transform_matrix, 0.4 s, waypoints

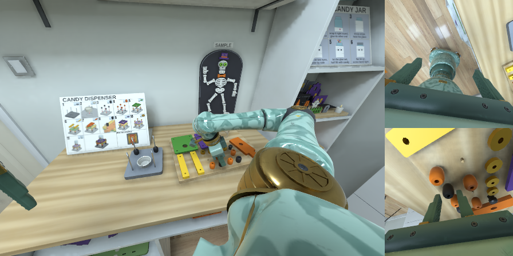R 239 -499 55, -34 -23 -91, 56 -83 0, 33. L 412 18 285, 0 0 -100, 0 -100 0, 110. Base. Head -60 32. Camera 144 -78 478, 43 -73 -53, -86 -51 0
right matrix: 0.752 0.562 -0.345 0.239 0.512 -0.827 -0.233 -0.499 -0.416 -0.001 -0.909 0.055; gripper: 0.033
left matrix: 1.000 0.001 -0.001 0.412 0.001 -1.000 0.001 0.018 -0.001 -0.001 -1.000 0.285; gripper: 0.110
base: 0.000 0.000 0.000
head: -1.039 0.555

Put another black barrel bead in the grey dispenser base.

right matrix: 0.750 0.569 -0.338 0.240 0.516 -0.823 -0.239 -0.500 -0.414 0.004 -0.910 0.038
